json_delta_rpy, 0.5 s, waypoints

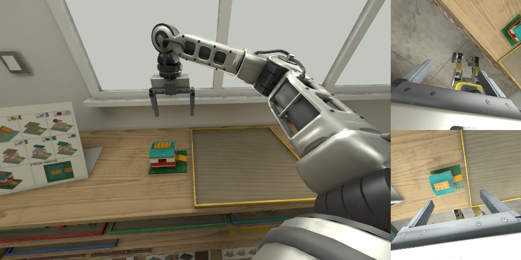R 494 -208 249, -1 0 -100, -49 -87 0, 110. L 338 221 397, 0 0 -100, 0 -100 0, 110. Base. Head -33 35. Camera 114 -48 458, 69 -45 -57, -54 -84 0

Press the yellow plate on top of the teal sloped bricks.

{"right": {"position": {"x": -19.3, "y": -35.2, "z": -3.8}, "rotation": {"roll": -0.1, "pitch": 0.3, "yaw": -0.1}}, "left": {"position": {"x": 0.0, "y": -0.1, "z": -0.2}}}
